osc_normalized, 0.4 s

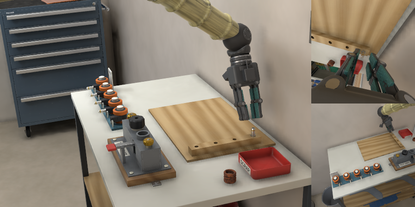R 975 -355 94, -2 -42 -91, 100 -4 0, 29. Camera 312 -1546 686, 28 88 -38, 95 -32 -6

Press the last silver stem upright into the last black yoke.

[0.006, -0.001, -0.029, 0.000, 0.000, 0.001, 0.49]
